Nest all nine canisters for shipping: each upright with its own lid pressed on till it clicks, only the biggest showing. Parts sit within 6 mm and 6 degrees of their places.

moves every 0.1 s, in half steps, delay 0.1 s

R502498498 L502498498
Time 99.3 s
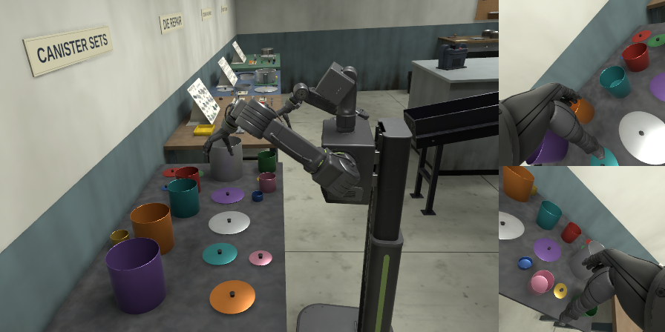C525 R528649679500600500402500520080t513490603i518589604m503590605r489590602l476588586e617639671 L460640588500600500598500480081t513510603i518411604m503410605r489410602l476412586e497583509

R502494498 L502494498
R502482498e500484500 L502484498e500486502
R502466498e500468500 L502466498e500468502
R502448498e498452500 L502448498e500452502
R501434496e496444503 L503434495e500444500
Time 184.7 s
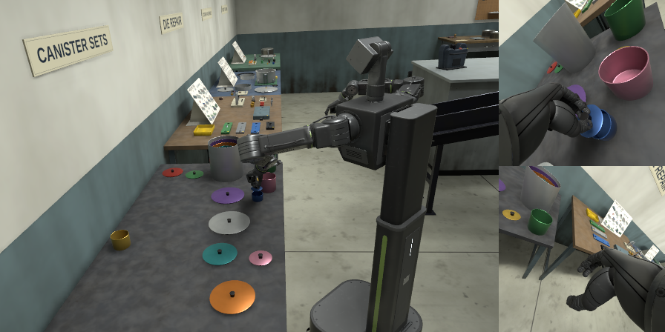C525 R606661745500600500417500556044t513511604i520568606m505568605r492534556l482532550e691611696 L495710649500600500565500424008t513472604i520452606m505452605r491465547l482465543e492629567

hold
hold
hold
L500512498490498489500
L498522498483498478500
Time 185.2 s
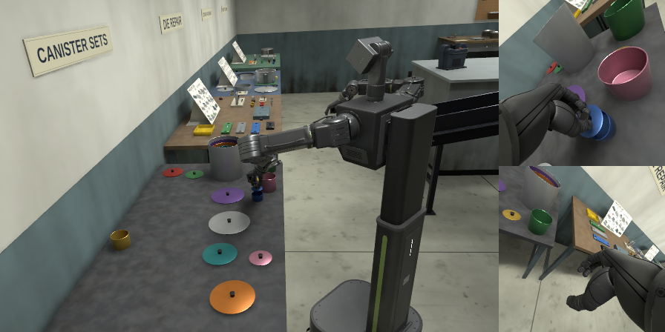C525 R606661745500600500417500556044t513511604i520568606m505568605r492534556l482532550e691611696 L496711649500600500565500424008t513472604i520452606m505452605r491465547l482465543e492629567

L498526500483498478500
L498520500
L502514500
L502510498i499506498m499506497r500499500
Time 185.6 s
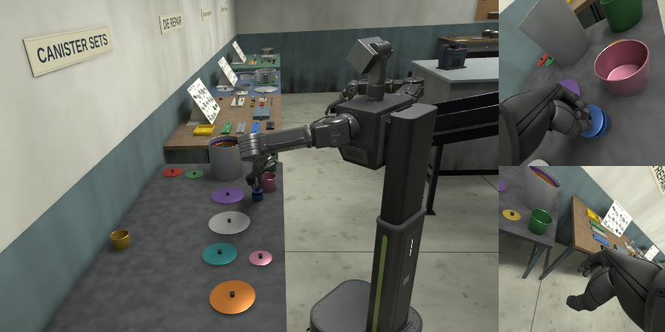C525 R606661745500600500417500556044t513511604i520568606m505568605r492534556l482532550e691611696 L496714650510599492565488425008t513472604i520452606m505452605r491465547l482465543e492629571

L496506501
L493504505500500502500
L495504505505500505500
L500504500512502510500
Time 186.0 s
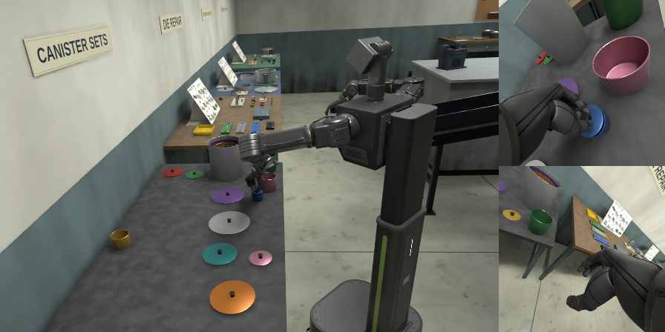C525 R606661745500600500417500556044t513511604i520568606m505568605r492534556l482532550e691611696 L495716650510599492565487425008t513472604i520452606m505452605r491464547l482465543e493630572

L505506493516502514500
L508506489518500515500
L506506489514500512500
hold
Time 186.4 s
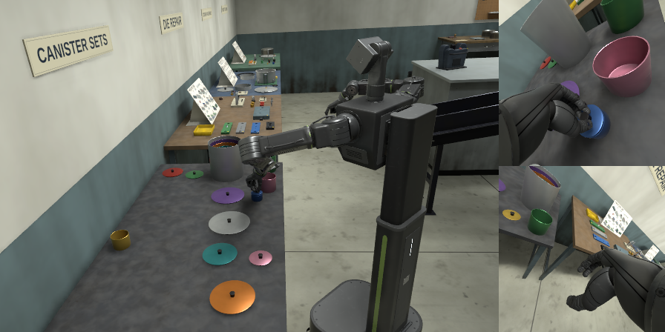C525 R606661745500600500417500556044t513511604i520568606m505568605r492534556l482532550e691611696 L495717650504600498565496424008t513472604i520452606m504452605r491464547l482465543e493632569

L503506495
L502510498
L502514498
L502516498
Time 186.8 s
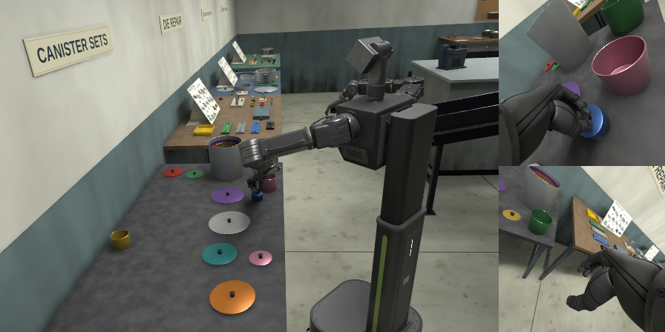C525 R606661745500600500417500556044t513511604i520568606m505568605r492534556l482532550e691611696 L496717649500600502565501424008t513472604i520452606m504452605r491464547l482465543e493634568

L502516498
hold
hold
L501508496t501486495i498508497e499496508
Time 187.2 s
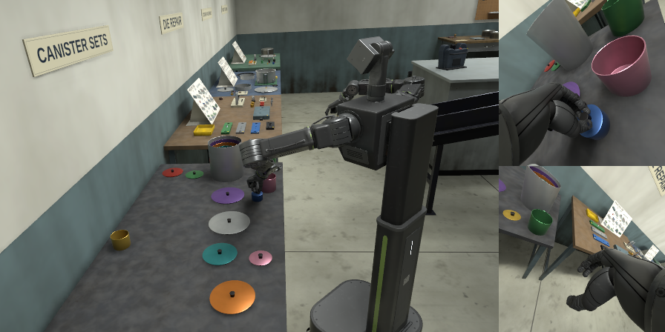C525 R606661745500600500417500556044t513511604i520568606m505568605r492534556l482532550e690611696 L496718649500600503565502424008t513472604i520452606m504452605r491464547l482465543e493635568

L501502496t501483494i498509497m500507497e499494504
L501498496
L501494496
L501488496i498510496
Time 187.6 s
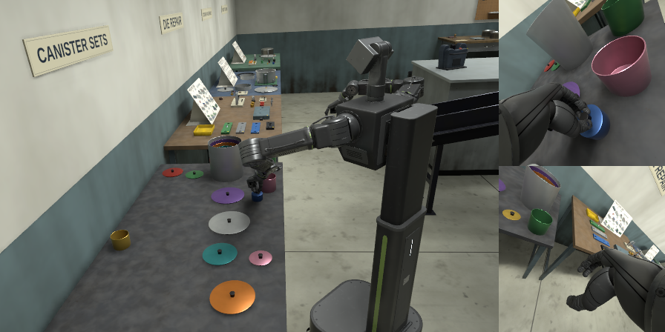C525 R606661745500600500417500556044t513511604i520568606m505568605r492534556l482532550e690612696 L496717649501600502565501424007t513472604i520452606m504452605r491464547l482465543e493634568

L497482496500498500500
L483472494500492500500
L462464491500484500500
L435454487500472500500
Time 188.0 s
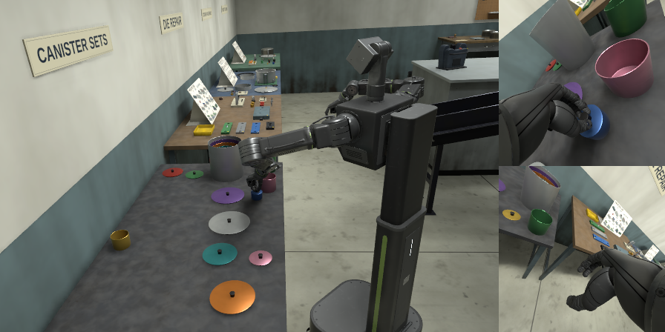C525 R606661745500600500417500556044t513511604i520568606m505568605r492534556l482532550e691612696 L494715649501600502567501425007t513472604i520452605m504452605r491464547l482465543e493633567

L413450485498464500500
L398456481498458500500e495472493
L392464480498454500500e496478503
L390472480498452500500e498482510
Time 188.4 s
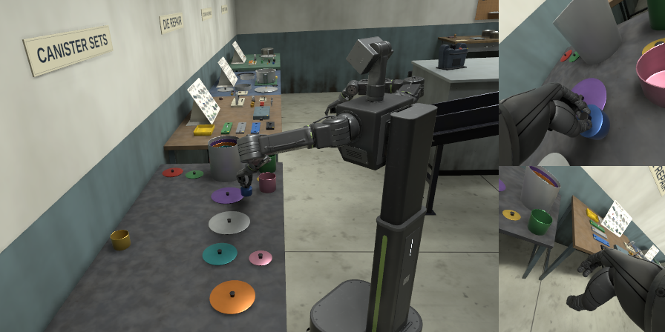C525 R606661745500600500417500556044t513511604i520568606m505568605r492534556l482532550e691611696 L481708647500600501580500440007t512472604i520452605m504452605r491464547l482465543e492629565

L390476480498452500500
L390478480498452500500
L390478480500454502500t503483494m500508496
L392478480498454502500
